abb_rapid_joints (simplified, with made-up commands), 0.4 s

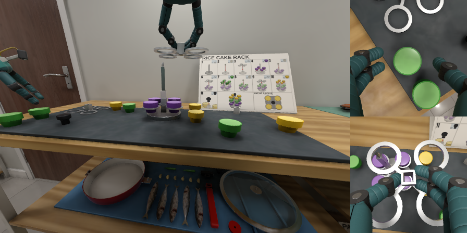R joints 152 52 -108 108 -93 70 4, 560 -66 235, 62 -9 -78, -13 -99 1, 16, tips 0 -17 145, 12 16 146, -12 15 147. L joints 103 80 -88 60 -52 66 -145, 639 425 81, 29 -36 -89, -77 -64 0, 69, tips 0 44 146, 12 -43 147, -12 -42 146. Torso joints 417. Camera 193 -10 142, 95 -10 -30, -11 -99 0
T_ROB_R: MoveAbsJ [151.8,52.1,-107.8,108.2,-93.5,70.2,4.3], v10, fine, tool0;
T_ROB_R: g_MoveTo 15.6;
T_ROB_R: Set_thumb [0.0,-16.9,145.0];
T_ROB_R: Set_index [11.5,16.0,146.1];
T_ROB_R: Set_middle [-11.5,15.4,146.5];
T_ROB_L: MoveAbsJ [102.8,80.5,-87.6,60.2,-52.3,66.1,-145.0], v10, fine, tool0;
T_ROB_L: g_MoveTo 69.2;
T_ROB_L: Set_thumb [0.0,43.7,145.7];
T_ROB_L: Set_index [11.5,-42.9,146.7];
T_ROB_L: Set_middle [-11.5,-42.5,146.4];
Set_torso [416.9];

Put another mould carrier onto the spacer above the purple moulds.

T_ROB_R: MoveAbsJ [149.4,42.7,-105.2,98.0,-92.5,70.5,2.5], v200, fine, tool0;
T_ROB_R: g_MoveTo 1.0;
T_ROB_R: Set_thumb [0.0,-8.5,141.8];
T_ROB_R: Set_index [11.5,10.4,143.9];
T_ROB_R: Set_middle [-11.5,8.5,144.0];
T_ROB_L: MoveAbsJ [102.7,80.5,-87.8,60.8,-52.8,65.5,-144.4], v20, fine, tool0;
T_ROB_L: g_MoveTo 69.9;
T_ROB_L: Set_thumb [0.0,44.5,145.6];
T_ROB_L: Set_index [11.5,-43.2,146.7];
T_ROB_L: Set_middle [-11.5,-42.4,146.4];
